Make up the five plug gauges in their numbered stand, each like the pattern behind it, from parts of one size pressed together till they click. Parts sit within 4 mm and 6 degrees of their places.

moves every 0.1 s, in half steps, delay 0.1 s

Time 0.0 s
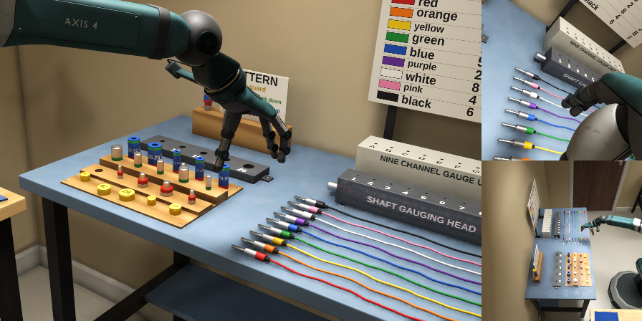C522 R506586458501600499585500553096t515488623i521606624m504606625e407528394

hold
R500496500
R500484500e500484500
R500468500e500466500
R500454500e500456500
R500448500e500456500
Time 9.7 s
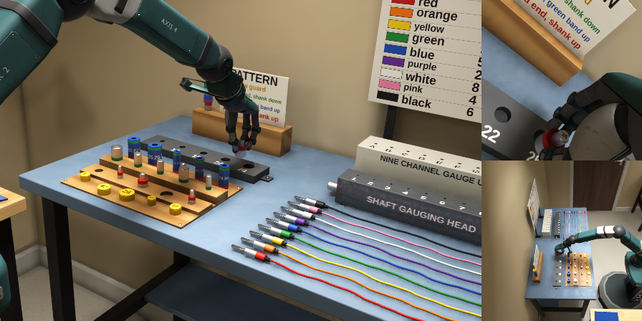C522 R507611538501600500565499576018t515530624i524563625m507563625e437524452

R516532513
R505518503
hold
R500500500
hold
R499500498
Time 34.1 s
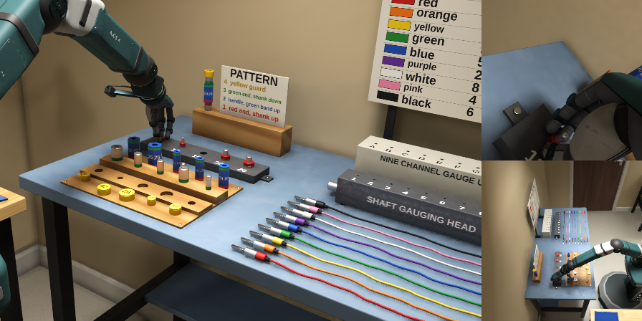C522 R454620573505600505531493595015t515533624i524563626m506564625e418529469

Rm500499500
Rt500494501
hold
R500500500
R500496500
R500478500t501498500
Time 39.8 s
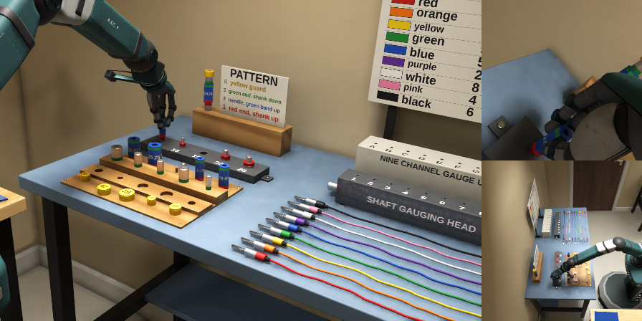C522 R455611573503600508536491593005t515538623i525558625m505558624e417526466

hold
hold
R500512500t502514495i497492497m500493497
R499504498t501505498i499497499m500498499
R500502500t500499500i500501500m500501500
Rt500497500i500503500m500503500
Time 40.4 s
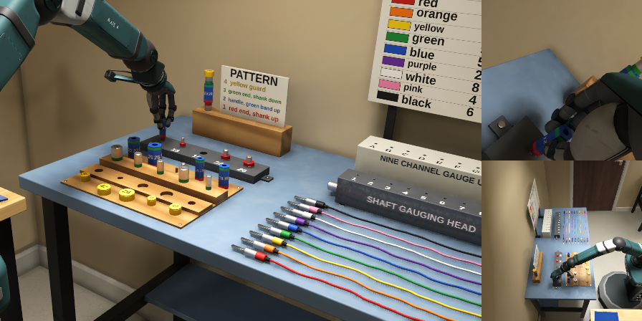C522 R455611573503600507536492593006t515538623i525559626m505559625e417525466

Rt500495500i500505500m500505500
Rt500493500i499506499m501506500
R500498500t500493501m501506501
R500492500t500496501i499502500m501502501
R500478500
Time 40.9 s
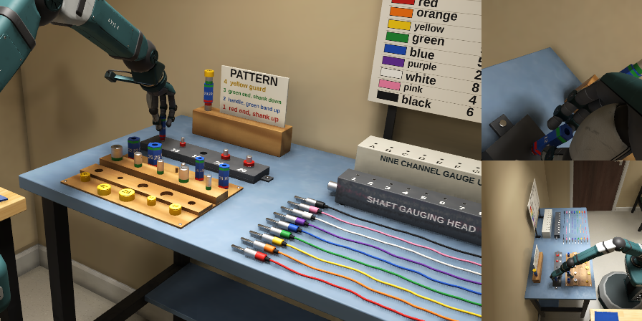C522 R455611573503600507536493593021t515530624i525566625m506566625e417525466

R502460499i499499501
R502436496
R507420489
R522434461497504500500
R538462433497510500500
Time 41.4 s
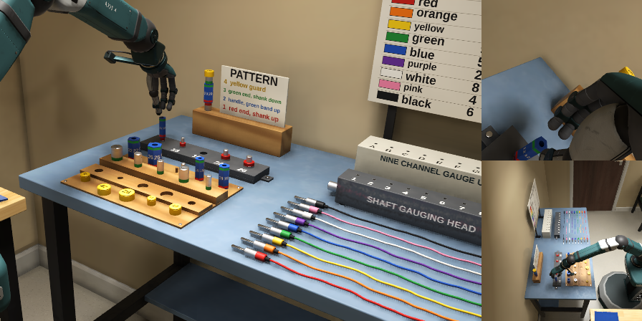C522 R456596571503600507536492593021t515529624i524565626m506565626e416518459

R546492418498512501500
R548512414498514501500
R551520415497514500500
R552522413497514500500
R552522413497514500500
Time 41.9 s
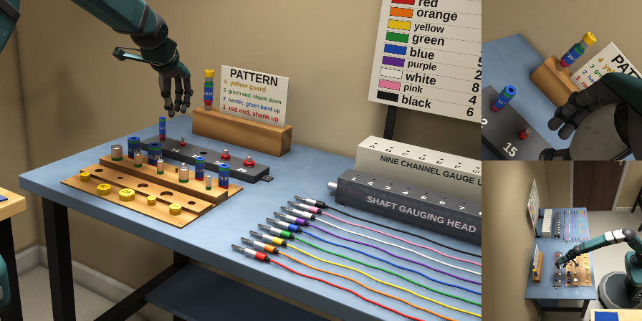C522 R468597549503600505547494588021t515529624i524565626m506565626e418509447

R552524413497514500500
R552532416497516500500
R547542423498514501500
R531558447497510500500
R518566474
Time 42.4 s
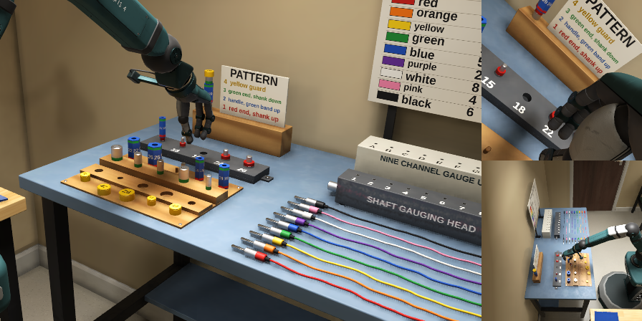C522 R480606527504600504559495581021t515529624i524565626m506565626e421507441

R509560489
R505542496
R502520499
hold
hold
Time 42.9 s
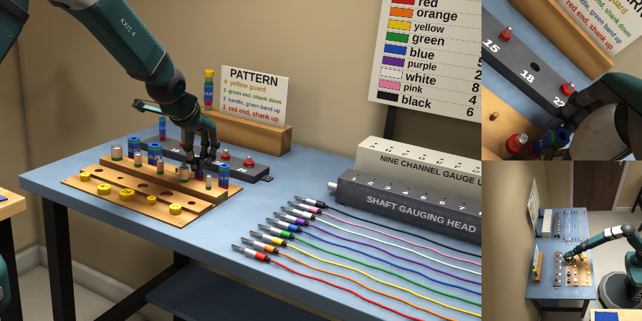C522 R482617525504600503559496580021t515529624i524565626m506565626e424510444

hold
Rt500504500i500494500m500495500
hold
Rt500504500i500493499m500494499
Rt500499500i500498499m500494500
Rt501500500i500497499m500499500
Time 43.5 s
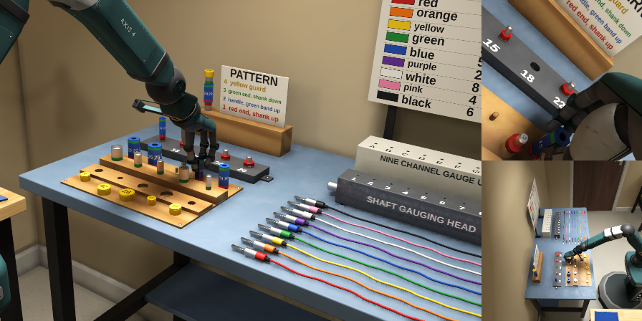C522 R482617525504600503559496581015t515530625i524561626m506560625e424510444

Rt501509497i499494498m500497498
Rt502518495i498491498m500495497
hold
R500490500i498491497
R500472500i498490496
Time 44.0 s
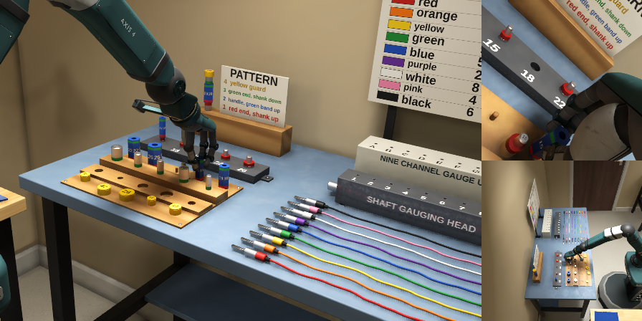C522 R482617525504600503559496581011t514533624i524561626m507559625e424510444

R493454516500498500500m499494497
R484446546500494500500
R476454570500490500500
R470466588500486500500
R467476597500486500500
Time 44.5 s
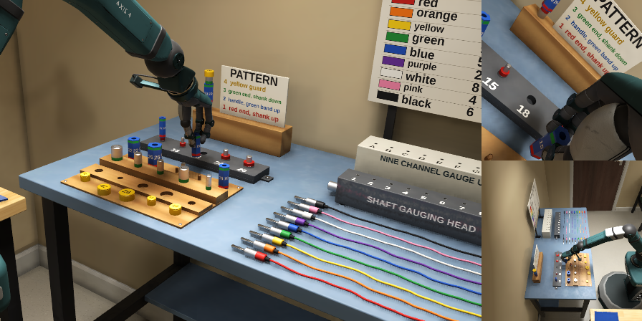C522 R478606536503600503554496584011t514533624i524560626m506558624e421509444

R464482599501486502500t503515495i499489497m500495498
R464486594503488500500t504518494i498488496m500494498
R468494585503490500500t504520493i498487496m500493497
R475506566500492500500t504521492i497487495
R484520540
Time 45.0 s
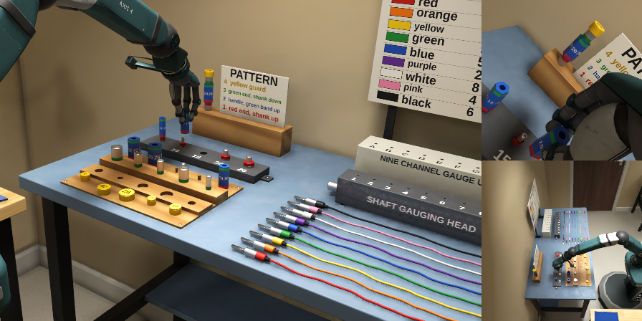C522 R469603562503600503544496590010t514534624i524560626m506558624e421520459

R493520519503498500500t503517494i498488496m500494498
Rt503513496i498489496m500496498
hold
hold
R502506499501502502500t503515495m500495498
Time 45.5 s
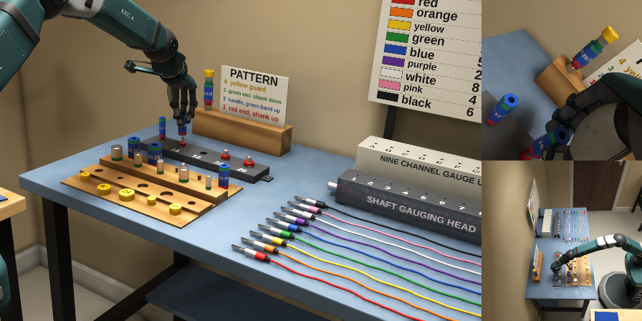C522 R468605565503600504543495590011t514533624i525560626m506558624e422522461

R503512497503506503500t504516494
R503514497t504517494i497489496
R502512499
R500516500
R500522500
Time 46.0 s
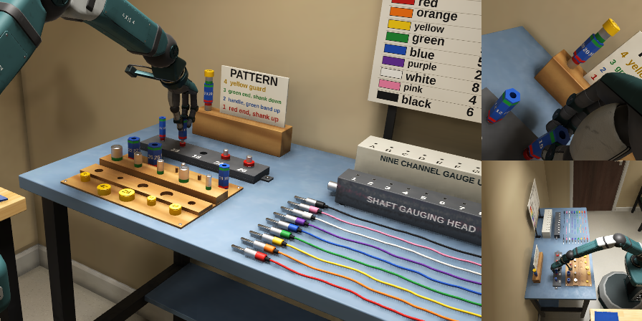C522 R469609565501600505545495589011t515533624i524561626m506558625e422523462

R500522500
R499518498
R500522497t504518493i498486495m499494497
R500526497t504521493i498485495m499492497
R499526498t504523491i497484494m499491496
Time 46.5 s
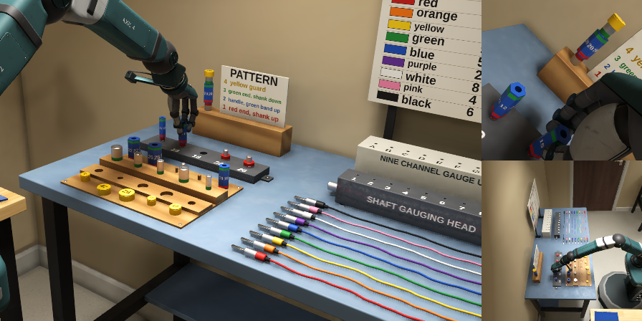C522 R469611565502600506545494589010t515534623i524561626m506558624e422524462

Rt503523492i497485495m500491496
hold
hold
R499512498t501511496i498492497m500495498
R499504498t500499500i499500500m499500500
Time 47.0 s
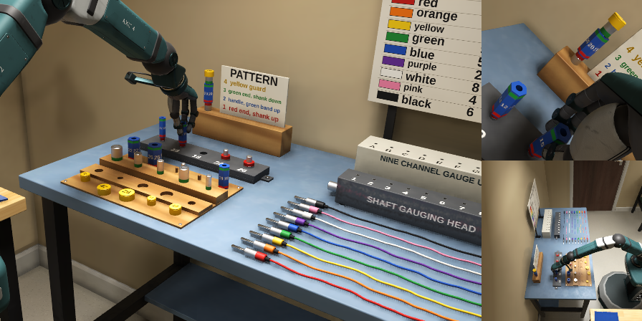C522 R469611564502600506546494589009t515535623i525561626m506558624e422524462

R500502500t500498500i499502500m499502500
Rt500496500i500504500m500504500
hold
hold
R500496500t500501500i500502500m500502500
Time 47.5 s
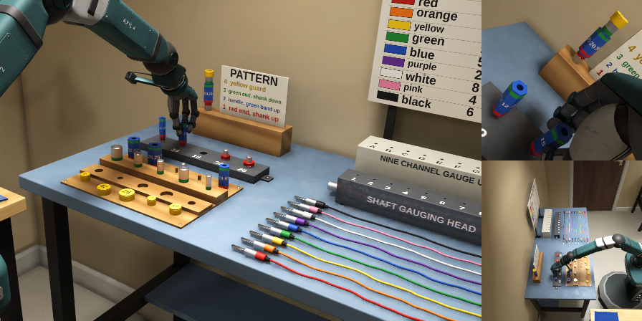C522 R469612564501600505545495589017t514530624i524565626m506561624e422524462

R500492500t500501500
R500480500
R499464498t500499500m500501500
R500440494502500499500i500499500m500502501
R501430483t501498501
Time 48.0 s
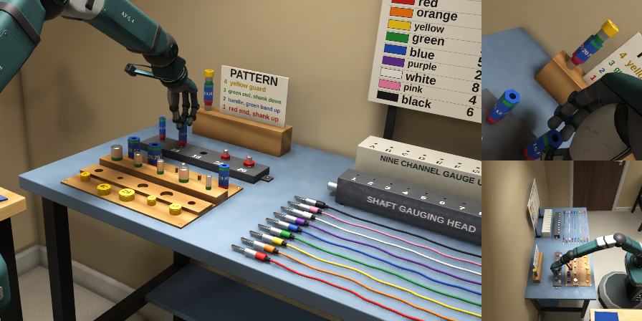C522 R468606564501600505545495589019t514531623i524566626m506563624e422522461

R505456454502502499500
R507492423502506499500i499499499
R508518411502506499500m501501500
R508534411500506497500
R510542413500508497500
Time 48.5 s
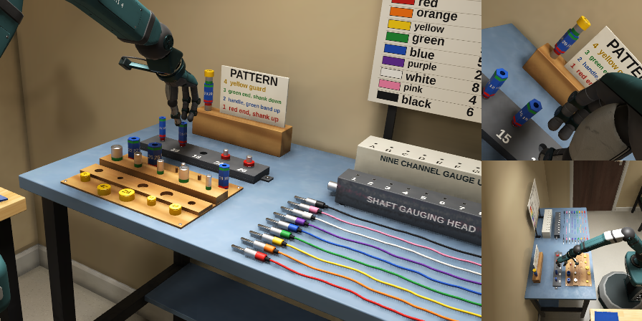C522 R470602545504600507549492587021t515529624i523565625m506565625e418510447

R511542414499508498500
R510540423499508498500
R508538435499506498500
R506534455499504498500
R505526475500502500500
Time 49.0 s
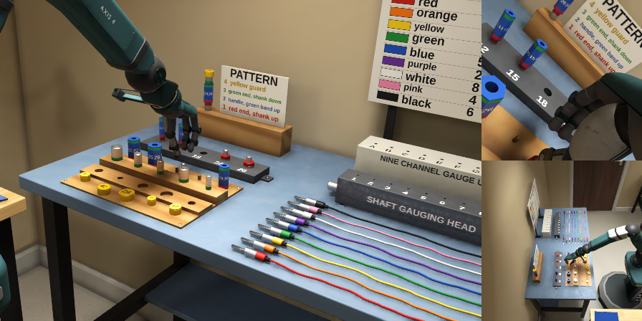C522 R472612527506600507554491583021t515529624i523565625m507565625e418506441

R502514487500502500500
hold
R502500499
hold
hold
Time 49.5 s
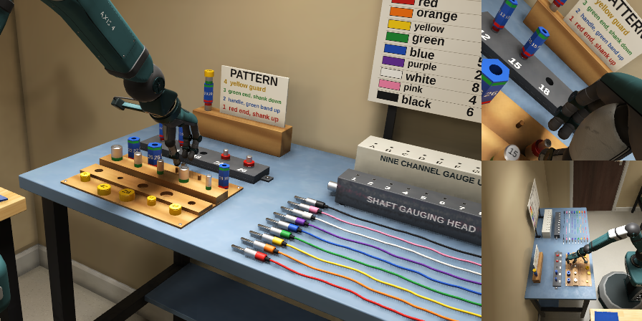C522 R472614525506600507555491583021t515529624i523565625m507565625e419506441

hold
R500512500t500505500i500496500m500495500
R500524500
R500522500t500505500m500495500
R500512500t500505500i500496500m500495500
R500504500t500505500i500496500m500495500
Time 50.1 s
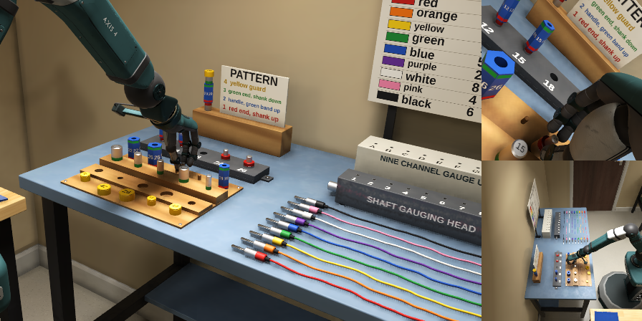C522 R472618525506600507555491583012t515533625i523561625m507561625e420508442

R500502500i500496500
Rt500501500i501500500m500499500
Rt500505498i500498499m499498499
Rm499497499
Rt500506498
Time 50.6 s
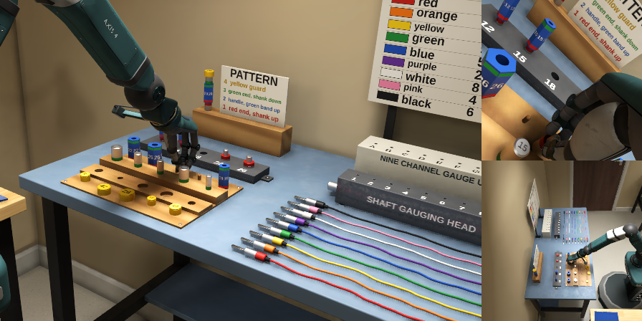C522 R472618525506600507555491583003t516538624i524557625m506556625e420508443

Ri499498500m500497499
hold
Ri499497499
R500498500
R500482500
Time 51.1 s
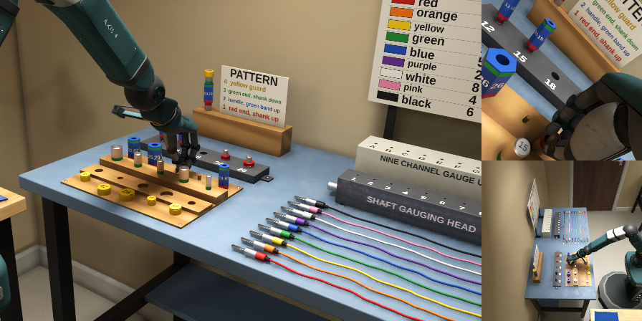C522 R472618525506600507555491583002t516539624i523557625m506555625e420508443

R501462504t500504499
R509452529502498499500
R519454560502496499500
R526470586500494500500
R528490597500494500500
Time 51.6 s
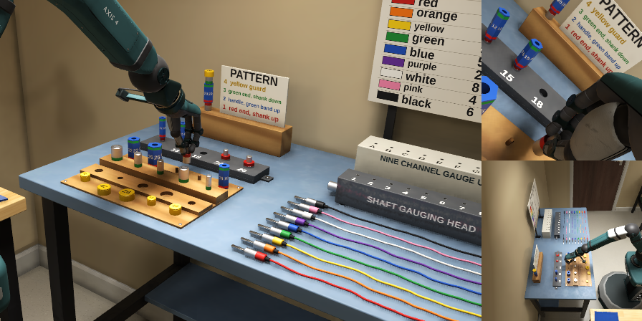C522 R474609532507599508554490584002t515539624i523557625m506555625e419507442

R528504594502494499500
R526514583
R517522557
R508526530502498499500t499504499i500498500
R503516513
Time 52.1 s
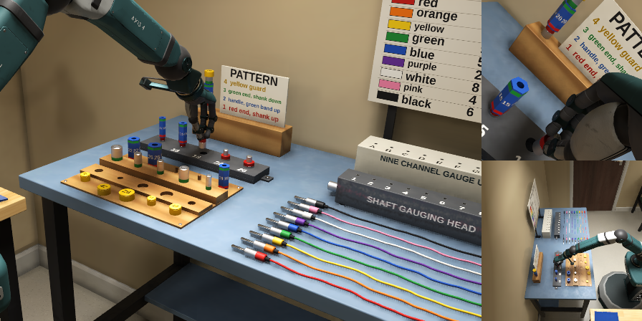C522 R482611555506600508550490586002t515539624i523557625m506555625e426521458

hold
R500500500
hold
hold
R500502500503504503500
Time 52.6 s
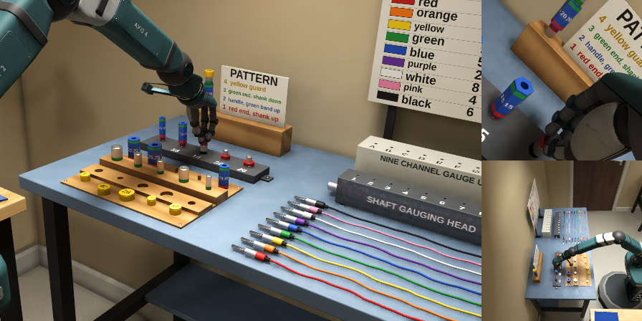C522 R482613556507599508550489586002t515539624i524557625m506555625e427522458

R502504499505508506500
R502506499504506505500
R500506500
R500508500t500505499i499497499
R500512500
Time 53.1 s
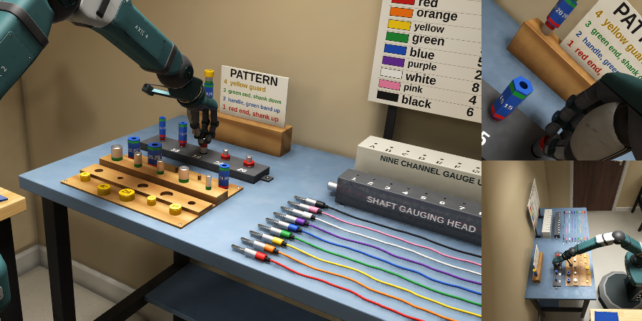C522 R482615556505599510553489584002t515539624i524557625m506555625e427523458

R499516498
R499516498
R500510500t500503499i500498499m500499500
Rt500502499
Rt500501499
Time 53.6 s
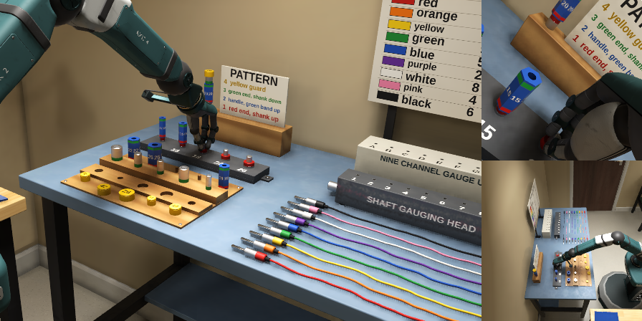C522 R482618556505599510553489584002t515539624i524557625m506555625e427524459

Ri500499500
hold
Rt500501500m500499500
Rt500499500i500501500m500501500
R500500500t500497500i500503500m500503500
Rt500495500i500505500m500506500
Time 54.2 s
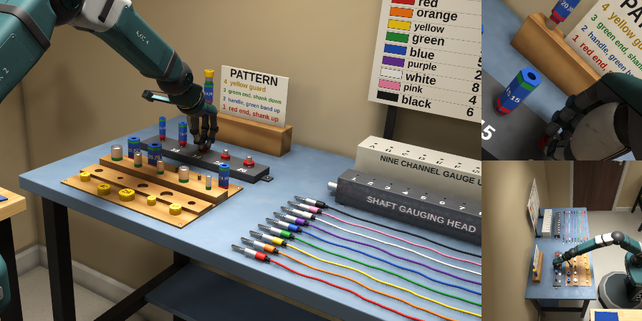C522 R482618556505599510553489584003t515538624i524557625m506555625e427524459

Rt500489500i501512500m500513500
Ri500509500
Ri500505500m500507500
Rm500501500
hold
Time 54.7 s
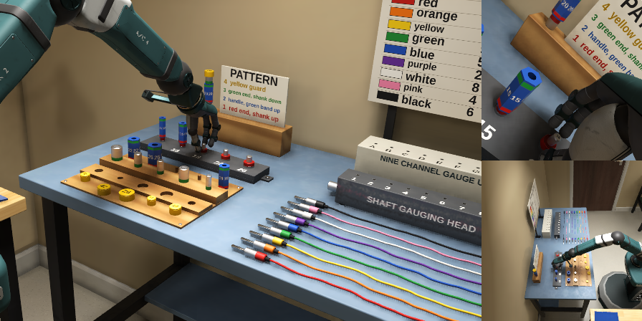C522 R482618556505599510553489584026t515527624i524567625m506568625e427524459

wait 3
R500498500
R500494500
R500480500
R502466496
R511462470498504501500
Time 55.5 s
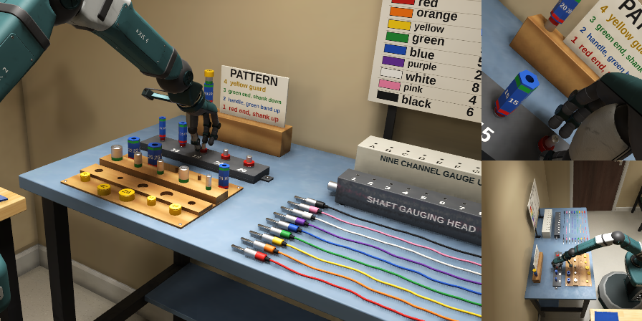C522 R482616556505599510553489584025t515526624i524567625m506567625e427523459

R520462441496508501500
R527468421496510501500
R532476412496510501500
R533482409494512502500
R534484408494512502500
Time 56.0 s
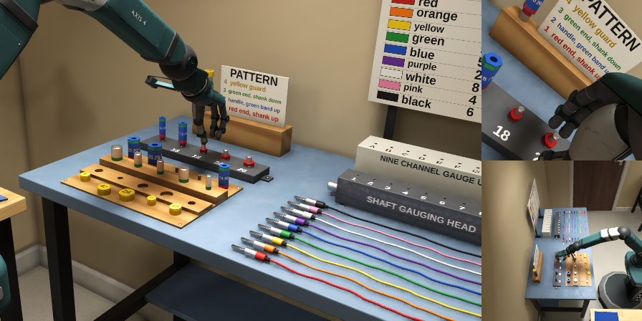C522 R488606537505600507560491580025t515526624i524567625m506567625e425512445

R534494408496512501500
R534508413496512501500
R525534440494508502500
R514558470
R508558491
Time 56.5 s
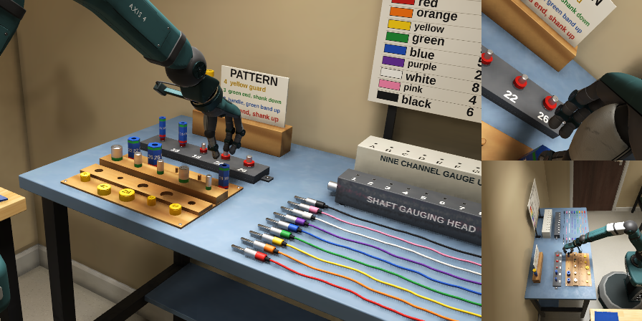C522 R495610517504600503567495574025t515526624i524567625m506567625e427509439

R505542496498500501500
R502520499
R500506500
hold
hold
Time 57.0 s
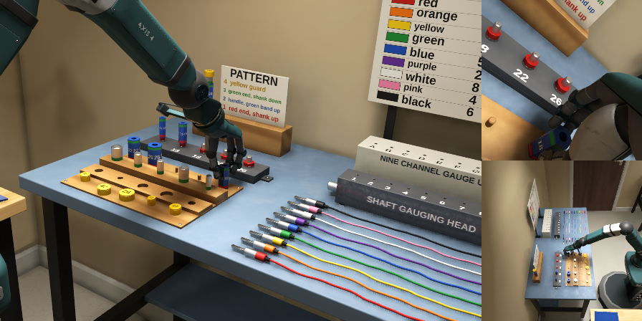C522 R495617517503600502568497574025t515526624i524567625m506567625e429511441

Rt500505500i500495500m500496500
hold
Ri500495500m500495500
Rt500501500i500495500m500495500
Rt500503499i499498499m500499499
Rt501512497i499495498m500496498
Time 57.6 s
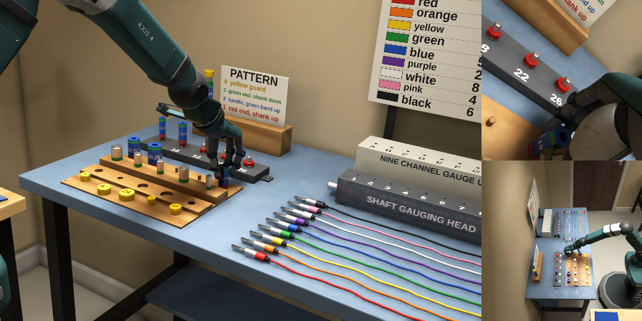C522 R495617517503600502568497574018t515529625i524562626m506562626e429511441

Rt502521493i498492497m500493496
Rt503522492i498490496m500491496
R500498500i498488496
R500482500t503519493m499491496
R500462503
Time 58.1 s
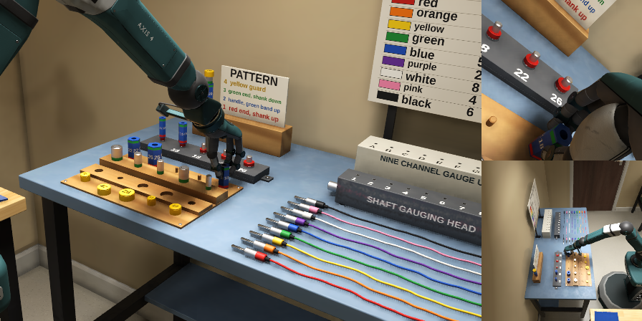C522 R495617517503600502568497574014t515533623i524563625m507562625e429511441

R491450526500494500500
R480448557500490500500
R472458582500488500500
R469470593500486500500
R467478597500486500500
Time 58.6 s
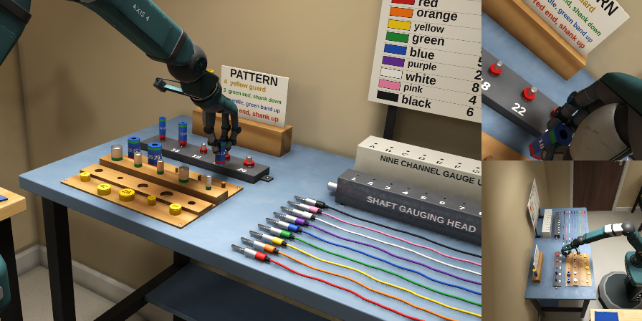C522 R492606527503600502563497578014t515533623i524563625m505561624e426510443

R465482598500486500500
R466490592502486499500
R470498581502488499500
R477510556
R488522529501498502500
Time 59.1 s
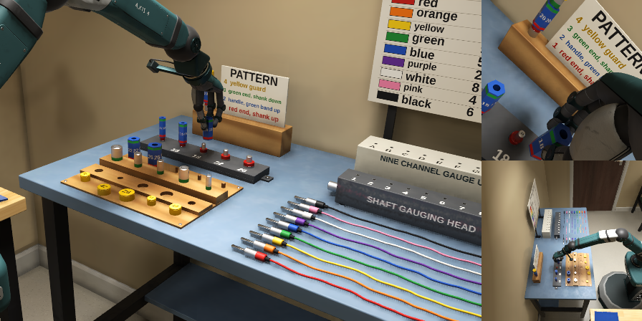C522 R484602552503600502552497585014t515533623i524563625m505561624e426519455

R495516512
hold
R498500501502500499500
hold
hold
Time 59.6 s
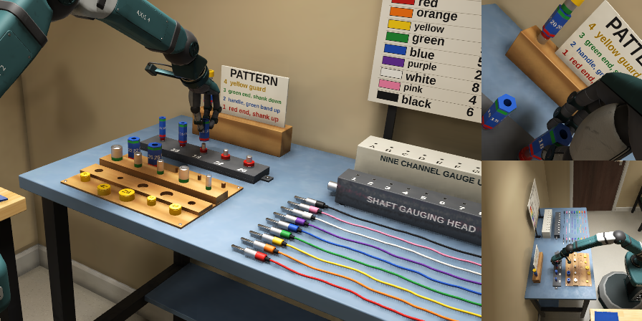C522 R482605556502600503551497586014t515533623i524563625m505561624e426522458

R500506497501504502500
R500512497505506503500t503523491i497485495m500490496
R502514499504506502500t503524491i497484495
R502512499501502502500t503525490m500489496
R499516498
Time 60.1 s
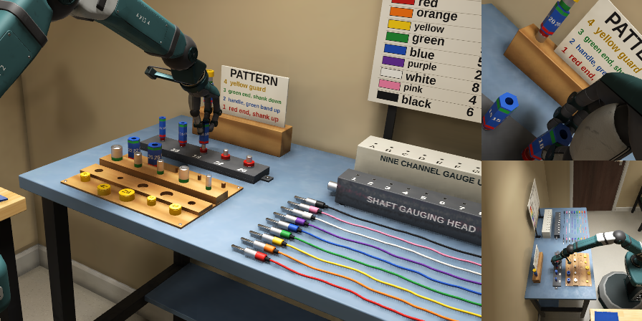C522 R482608556501600505554495584014t514533624i524563625m505561624e427522458

R500522500
R500522500
R499520498
R497524497
R499528498
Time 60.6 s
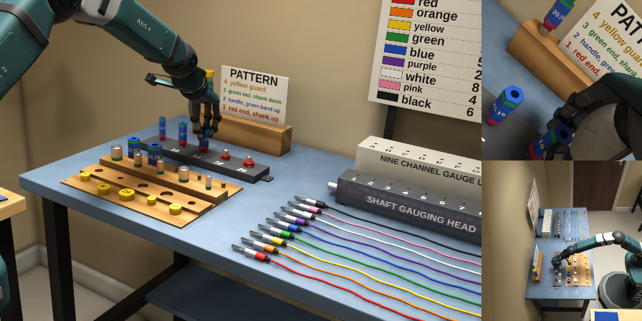C522 R482611556501600506554494584013t514533623i524562626m506561625e427523459

hold
hold
hold
R499514498t502513496i499492498m500494498
R499504498t500499500i500499500m500499500
R500502500t500498500i500502500m500502500
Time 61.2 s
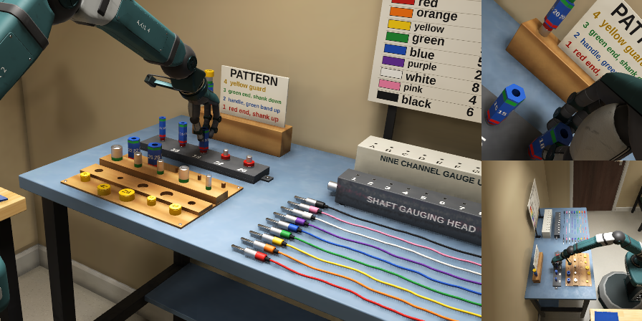C522 R482611556501600506554494584013t514533623i524563626m506561625e427523459

Rt500496500i499504500m500504500
Rt500494500i499507499m500507500
Rt501493500i499506499m501508500
R500498500t501495501i500503500m501505501
R500492500m501502500
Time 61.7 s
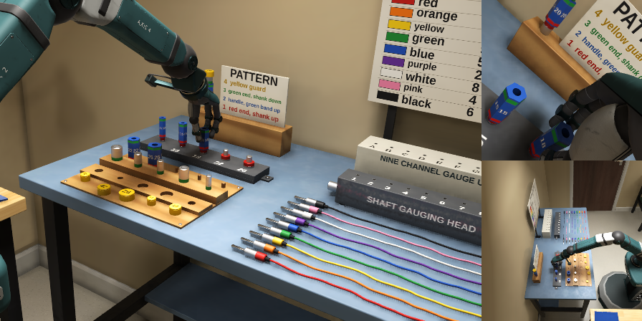C522 R482611556501600505554496584029t515526624i523570625m506569625e427523459

R500478500
R499462498
R496438498499498498500
R489424499499496498500
R458440494497492500500
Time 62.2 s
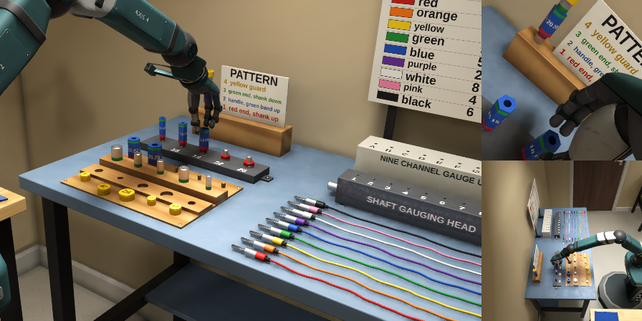C522 R482603556501600505553495584030t515524624i524570626m507570625e426520456

R427468491497488500500
R410496490497486500500
R406516491498486501500
R404526490498486501500
R404530490499484498500
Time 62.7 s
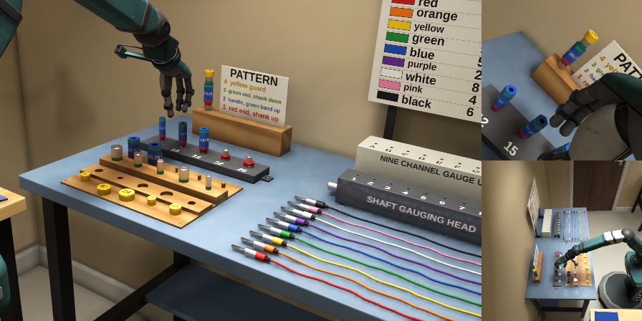C522 R460597553501600503543497590030t515524624i524570626m507570625e415511450

R408540491499484498500
R417550492497486500500
R445560497497490500500
R473566499
R490556501498498501500
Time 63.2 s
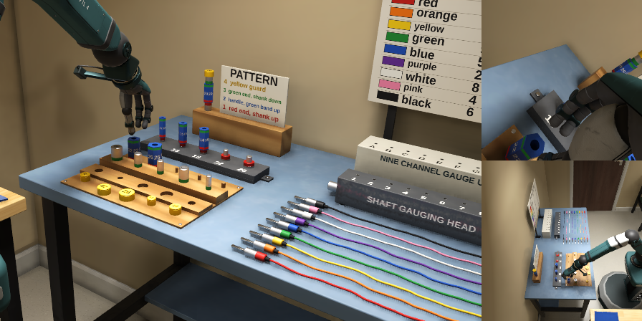C522 R442608551502600502532497595030t515524624i524570626m507570625e410510451

R496540501
R497520500
R500506500
hold
hold
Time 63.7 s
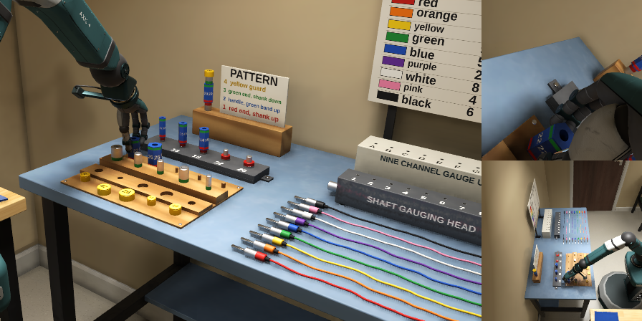C522 R441617551502600501531498595030t515524624i524570626m507570625e411513455

Rt500506500i500494500m500496501
hold
Rt500506500i500494500m500495500
Rt500500499i500499500m500494500
Ri500499499m500497499
Rt501509497i499494498m500496498
